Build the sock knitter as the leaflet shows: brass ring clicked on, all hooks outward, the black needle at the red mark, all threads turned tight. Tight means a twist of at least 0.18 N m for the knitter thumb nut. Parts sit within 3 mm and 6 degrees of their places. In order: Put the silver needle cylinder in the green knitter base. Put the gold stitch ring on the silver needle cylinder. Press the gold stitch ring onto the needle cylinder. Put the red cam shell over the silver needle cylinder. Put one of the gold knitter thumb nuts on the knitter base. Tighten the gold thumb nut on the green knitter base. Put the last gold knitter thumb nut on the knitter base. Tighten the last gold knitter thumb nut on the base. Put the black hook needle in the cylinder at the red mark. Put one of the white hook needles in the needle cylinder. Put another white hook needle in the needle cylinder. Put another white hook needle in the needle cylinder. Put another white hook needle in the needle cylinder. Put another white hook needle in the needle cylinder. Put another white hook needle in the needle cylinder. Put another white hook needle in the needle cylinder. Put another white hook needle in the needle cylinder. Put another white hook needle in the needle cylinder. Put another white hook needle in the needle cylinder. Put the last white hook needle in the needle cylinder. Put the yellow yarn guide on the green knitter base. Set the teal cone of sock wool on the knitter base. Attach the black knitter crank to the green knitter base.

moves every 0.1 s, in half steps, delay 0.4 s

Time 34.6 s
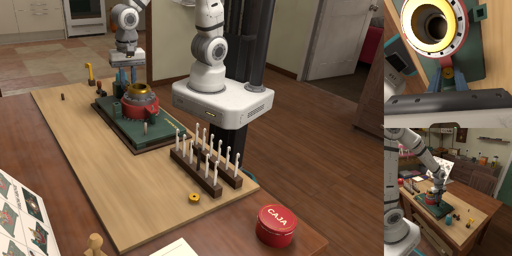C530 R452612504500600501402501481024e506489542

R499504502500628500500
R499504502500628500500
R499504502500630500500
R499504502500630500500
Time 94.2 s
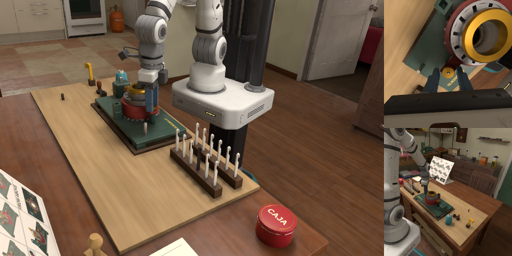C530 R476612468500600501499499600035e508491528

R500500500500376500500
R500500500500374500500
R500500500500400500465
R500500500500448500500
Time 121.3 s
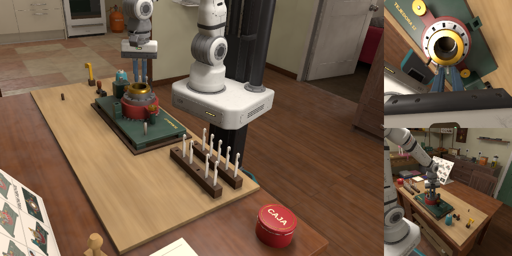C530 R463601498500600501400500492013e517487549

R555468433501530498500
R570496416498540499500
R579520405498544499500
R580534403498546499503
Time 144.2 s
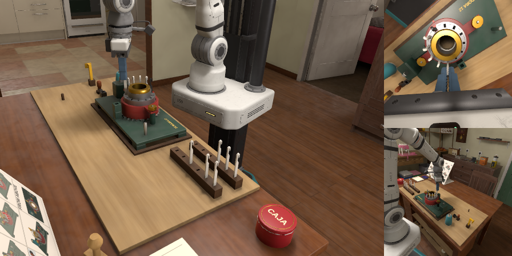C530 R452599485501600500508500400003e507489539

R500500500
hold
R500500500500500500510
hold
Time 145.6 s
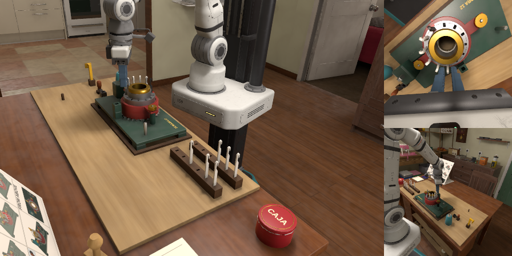C530 R452600485500600500508500400013e507489539

R572514412500600500500
R579518405500608500500
R580518403498610499503
R581520401498610499500
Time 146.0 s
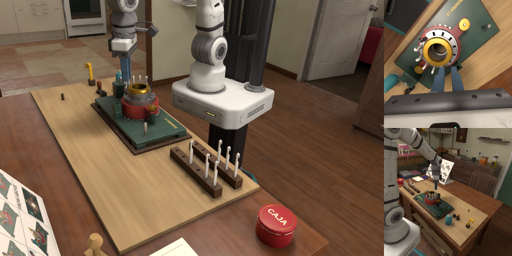C530 R458596478500600500479500402013e509489538

R579520400499612497500
R579520400499612497500
R580520403498610499500
R580518403498610499500
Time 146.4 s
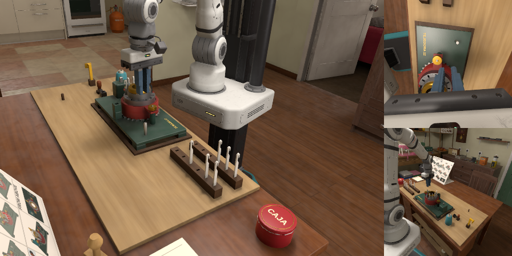C530 R472599462499600501424500435013e509491530

R580518403498610499500
R573518411499602497500
R564516422499588497500
R546512444498564499500
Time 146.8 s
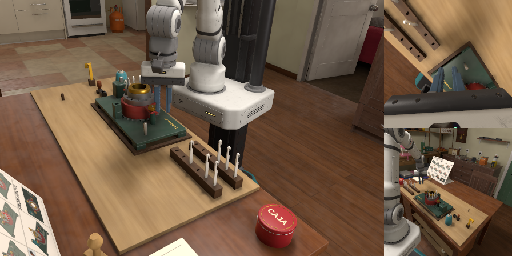C530 R490603440500600501401499516016e511496513

R529508464500542500500
R514504485500520500500
R503500495
hold
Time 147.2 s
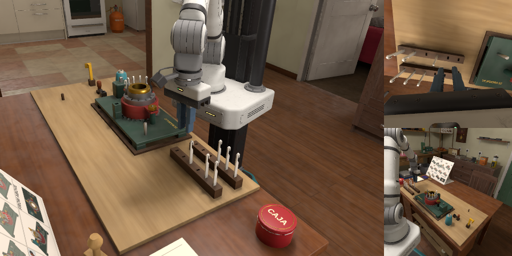C530 R503606424500600501429500570016e514501503

hold
R500516500
R500532500
R498542499
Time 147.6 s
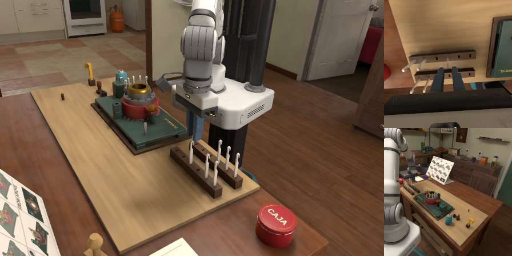C530 R507607419500600501443499582016e516503499

R498536499498500499484
R500522500
R501508503500500500500
hold
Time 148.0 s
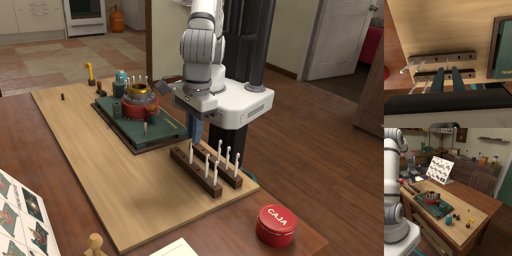C530 R507610419500600501443499582016e515504498

R500498500
R500486500
R500470500
R499440502500498500500
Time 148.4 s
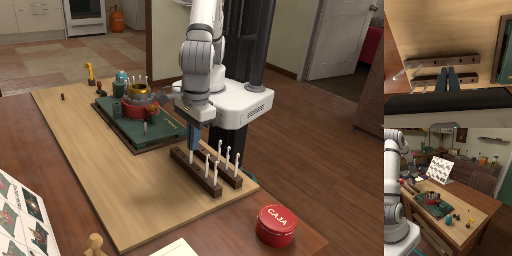C530 R507615419501600500443500582003e515505496

R494414506500492500500
R483394520500472500500
R468392537500446500500
R454410554500420500500
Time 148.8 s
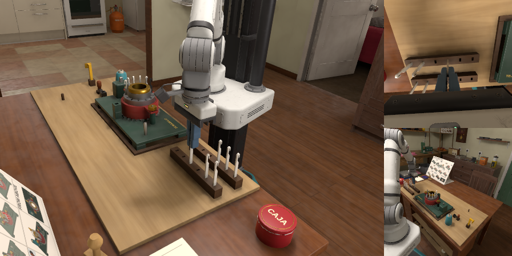C530 R507613419500600500443500582003e515505497

R444436566500404500500
R440462571502396501500
R440476571501394503500
R439488570499394502500
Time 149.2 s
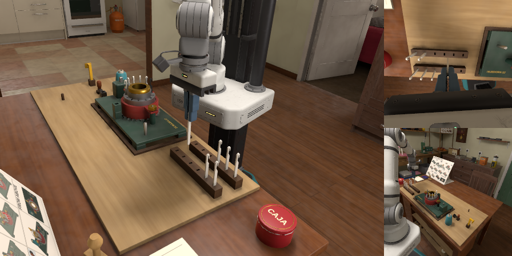C530 R503593423501600500428500569003e515498508

R439494570500394500500
R439498570502394501500
R440500569501394503500
R439500570499394502500
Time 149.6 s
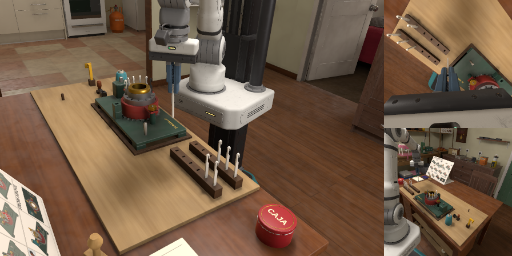C530 R490583439500600500400500497003e513492524

R439500570499394502500
R439500570500394500500
R440500571502394501500
R439500570501394503500
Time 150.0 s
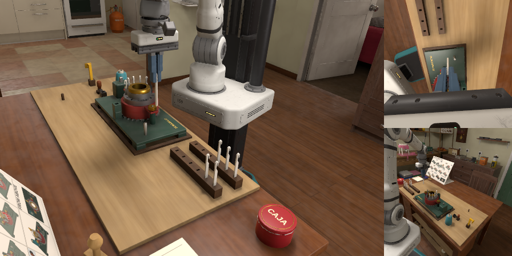C530 R477583453501600500428501430003e512490532

R441502570499396502500
R448504560499406502500
R457508549502424501500
R474514531502452501500
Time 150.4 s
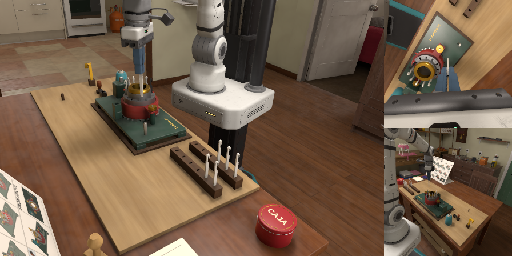C530 R465583467501600501494501400003e511489539

R488522516500476500500
R497528505
R498530499
R500520500
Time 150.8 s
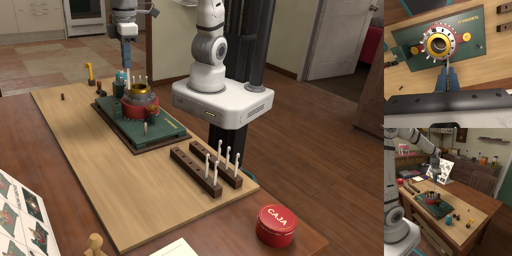C530 R455584478501600500552500414003e511488542

hold
hold
hold
R500506500
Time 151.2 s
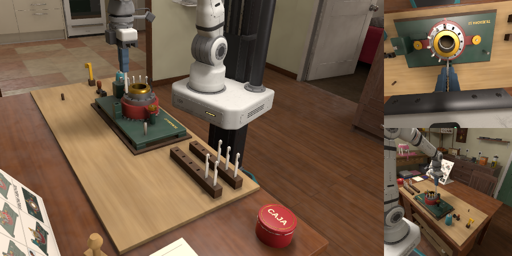C530 R454590479501600500557500418003e509489540

R500512500
R500522500502500501500
R500530500
R500542500
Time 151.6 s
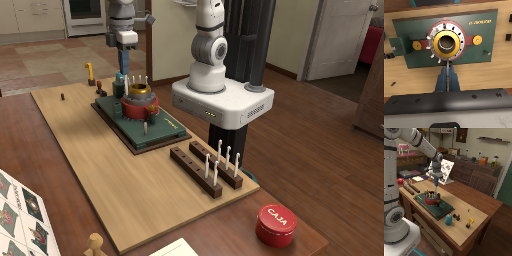C530 R454590480501600500557500418003e509489540

R500550500
R500544500
R500530500
R500516500
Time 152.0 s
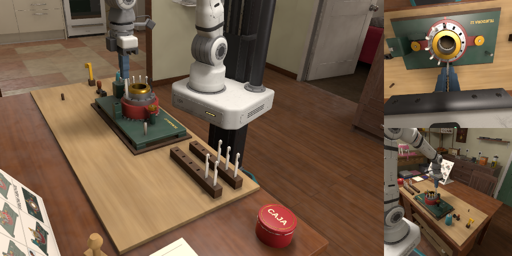C530 R454595480500600501557501418003e507489538

hold
hold
R500500500500500500510
hold
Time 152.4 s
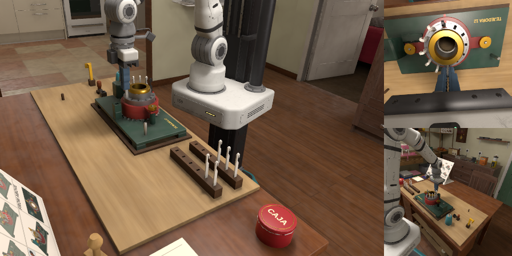C530 R454603480500600501557501418003e504490535

hold
hold
hold
hold
R500498500
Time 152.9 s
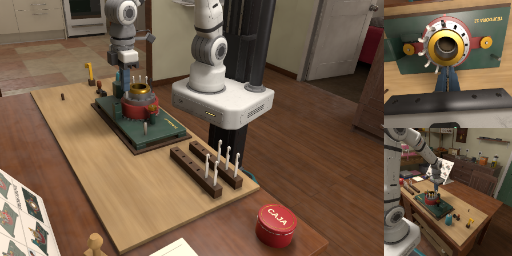C530 R454603480500600501557501418003e504490535

R500488500
R500474500
R503464499500502500500
R507462497500508500500
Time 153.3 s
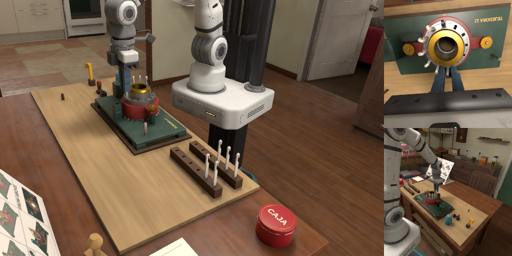C530 R454603480500600501557501418013e504490535

R520472482500526500500
R539486467500548500500
R559500449500574500500
R571508440500592500500
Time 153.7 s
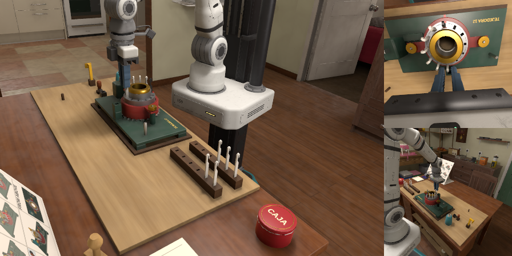C530 R454598479500600501556501417013e507489537

R580512434498600499500
R580514434498602499500
R580514434499602497500
R580516434501604498503
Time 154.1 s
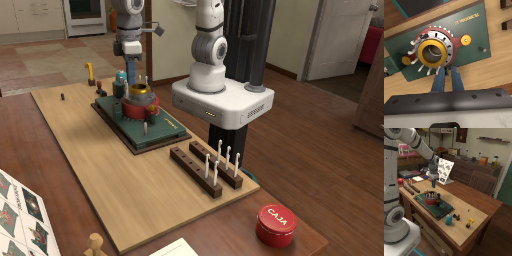C530 R461596474500600501528501404013e509489537

R581514432501604498500
R581514432500604500500
R580514434498602499500
R580516434498602499500
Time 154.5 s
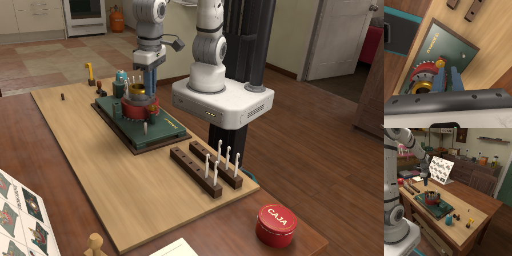C530 R479599459500600501451501413013e511491529

R580516434498604499500
R580516434501604498500
R580514434501604498500
R577514434500602500500
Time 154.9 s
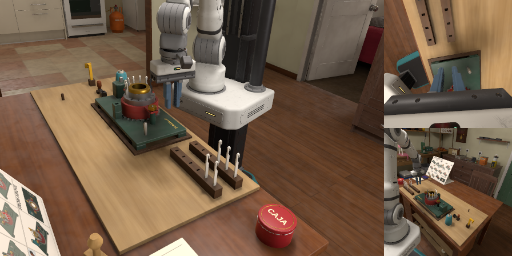C530 R494601447500600501409500459016e513492522

R572514439498594499500
R563512447498584499500
R546508462498562499500
R529504475500540500500
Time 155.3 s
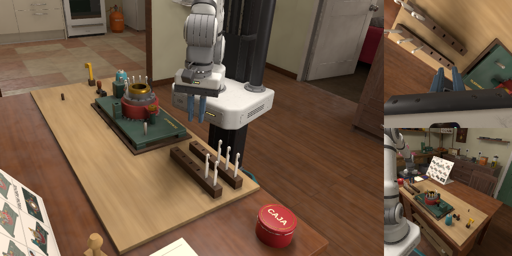C530 R512605432500600501408500538016e519498508

R513502489
R503500495498506499500
R500500500
hold
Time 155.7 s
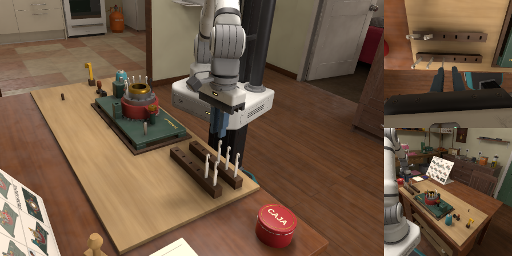C530 R523607423500600501436499577016e522501502

R499502502
R499516502
R499530502
R498540499
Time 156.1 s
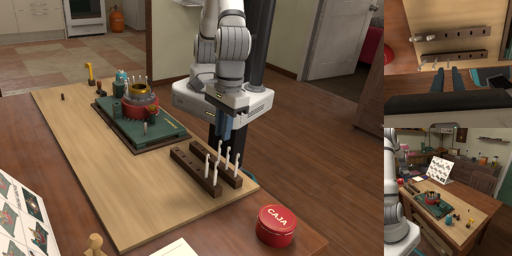C530 R525607421500600500443500582016e523502501

R499536497500500500484
R500524500
hold
hold
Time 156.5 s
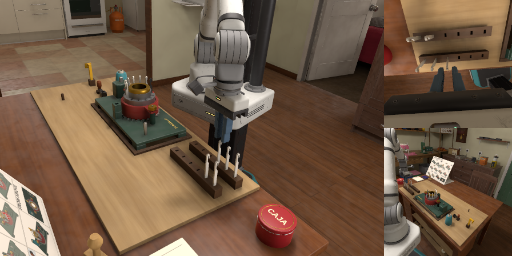C530 R525611422500600500443500582016e523503499

R500496500
R500486500
R500470500
R499442502500502500500
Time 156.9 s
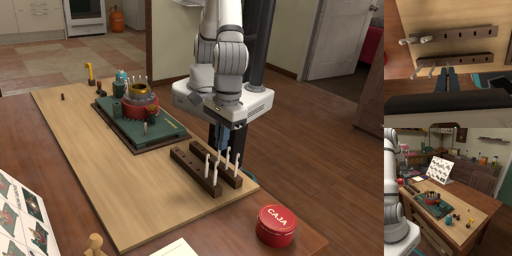C530 R525615421500600500443500582003e523504498

R495416504500506500500
R478396517500524500500
R460392535503544499500
R437408553503570499500
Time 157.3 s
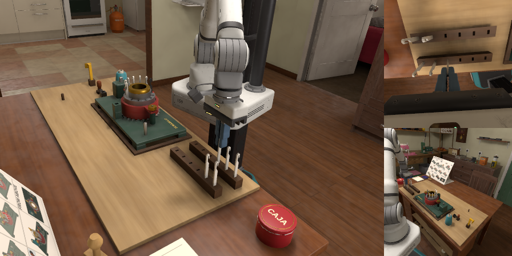C530 R525613421500600500443500582003e523503499

R421432565502590501500
R412458573502600501500
R410476576502604501500
R410490576502604501500
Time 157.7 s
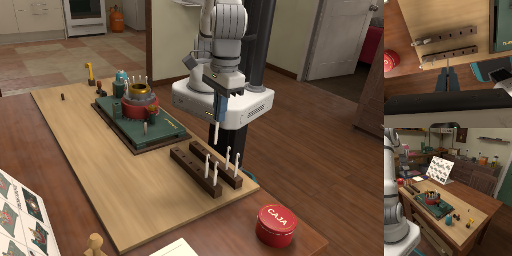C530 R521594425501600500457500590003e521497509

R408496575502604501500
R408500575502604501500
R407500577502604501500
R407500577501604503500
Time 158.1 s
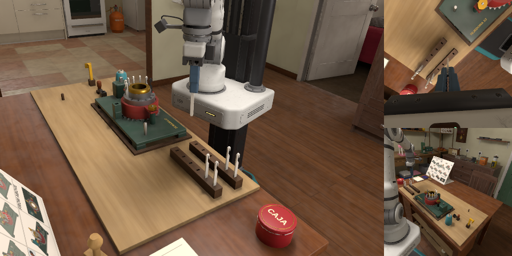C530 R501583441501600501532499595003e516491527

R408500575501604503500
R411502574502604501500
R413502571502598501500
R426506560502582501500
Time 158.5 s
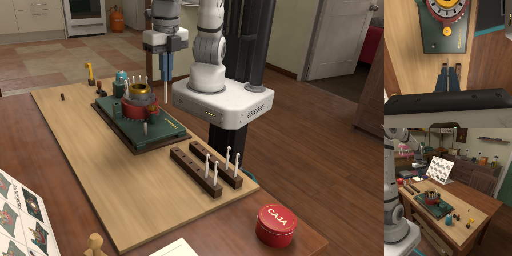C530 R482583456501600501587499549003e514489536

R443510547501564503500
R467516527501538503500
R484522511500518500500
R495528501
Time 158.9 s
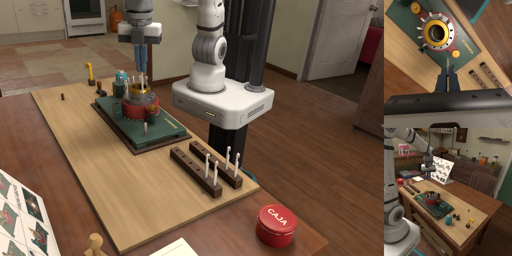C530 R465583471501600500598499480003e512488541

R497530501
R500520500
hold
hold
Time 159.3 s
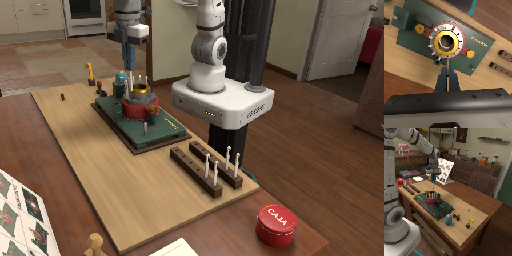C530 R458587475501600500590500457003e510488540

hold
R502506501502500501500
R501514503
R502522501
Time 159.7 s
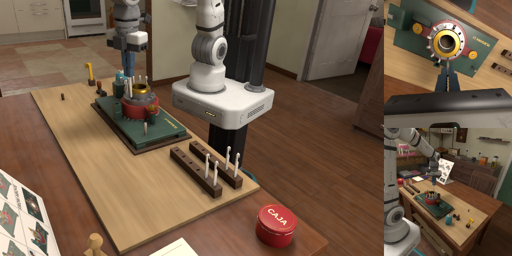C530 R458590475501600500590499457003e510489539

R500530500
R500542500
R500550500
R500542500
R502530501
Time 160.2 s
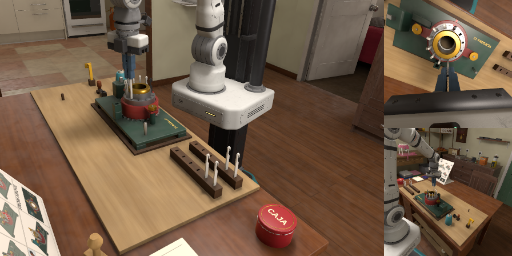C530 R458593476500600501590500457003e509489538

R502516501
R500506500
hold
hold
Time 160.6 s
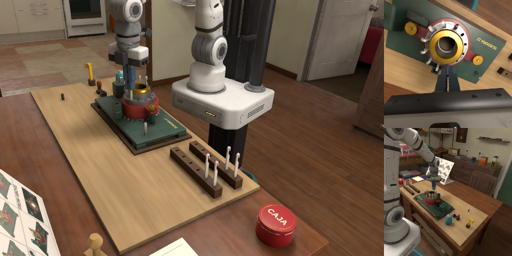C530 R459602476500600501590500457003e506490534

R500500500500500500510
hold
hold
hold
R499498502
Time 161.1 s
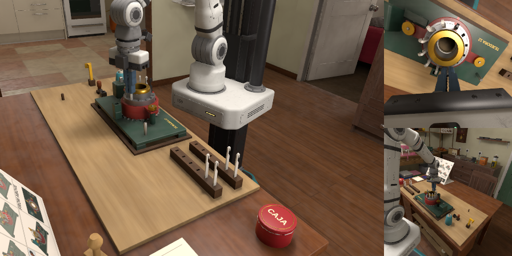C530 R459603476500600501590500457003e505490534

R499488502
R500474500
R501464498
R508462495500496500500
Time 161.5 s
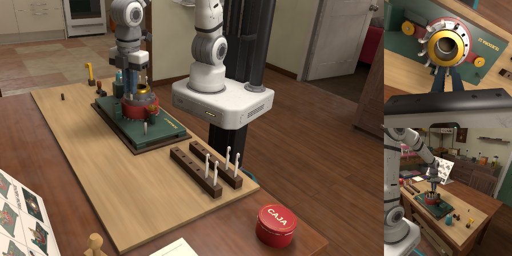C530 R459604476500600501590500457013e505490534

R520472482500478500500
R540484465500458500500
R561500446500434500500
R579508431500418500500
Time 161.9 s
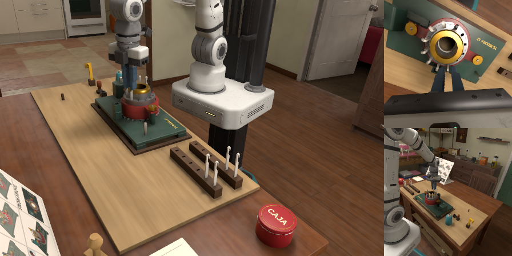C530 R459599476500600501590500457013e507490536

R590514421498406499500
R595516417499402497500
R595518417499400497500
R596518415498398499503
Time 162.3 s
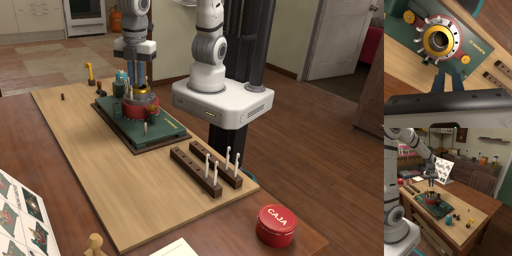C530 R468596468500600501600500491013e510490534

R596518415498398499500
R596518415498398499500
R596520415499398497500
R596518415499398497500
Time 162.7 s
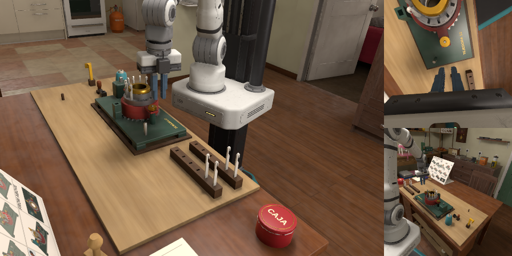C530 R487599451500600501583499556013e513492524

R595518417498400499500
R591518419498402499500
R581516428498414499500
R568512438498428499500
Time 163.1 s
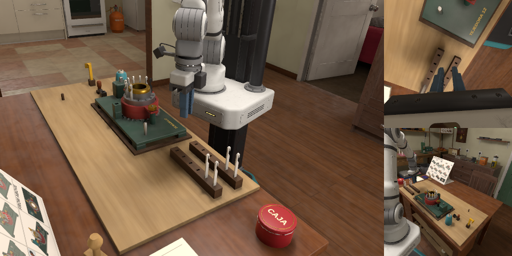C530 R506603435500600501525499597016e517497511

R546508458498450499500
R529504475498468499500
R512502488
R505500496500496500500
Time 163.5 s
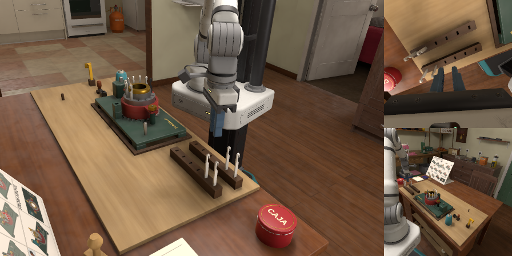C530 R524606419500600501461499592016e523503499

R500500500
hold
R499502502
R500516500
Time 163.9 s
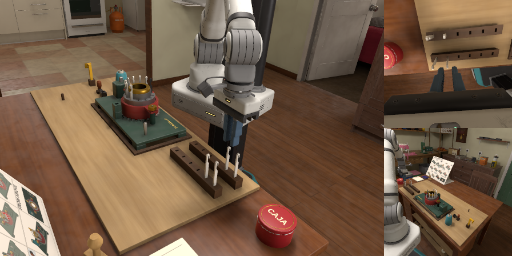C530 R530607414500600500444500583016e525505496

R500532500501498498500
R500542500
R497538501500500500484
R500522500
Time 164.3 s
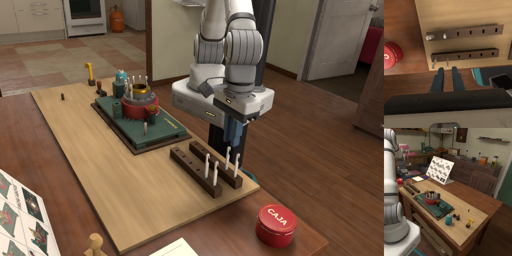C530 R530607414500600501443500583016e525505496

R500508500
hold
R500498500
R500486500
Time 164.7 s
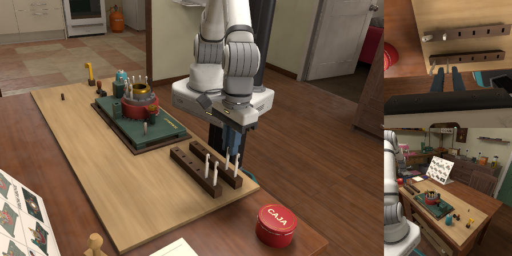C530 R529614414501600501443500582016e525508493

R500474500
R499460502
R495456504500504500500
R481456516500516500500
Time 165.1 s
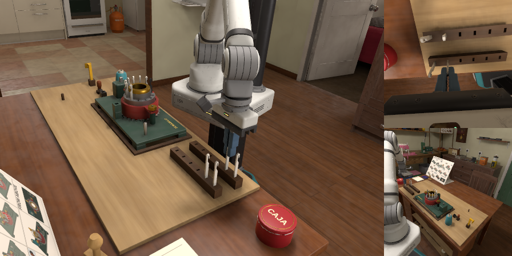C530 R530615414501600501443500582003e525508493

R463462534500534500500
R441466555500554500500
R426466572502570501500
R413466583502580501500
